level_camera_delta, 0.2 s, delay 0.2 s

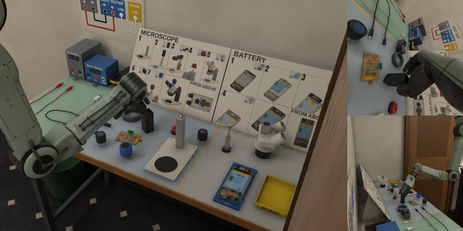R -98 776 1077, 42 87 26, -52 0 86, 50, tips 20 22 148, 27 91 150, 5 91 150, -16 92 146. Base. Camera 863, 1 59 81, 100 -1 0

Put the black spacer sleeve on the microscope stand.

R500508500500500500501t500500500i500500500m500500500r500500500 B500500500
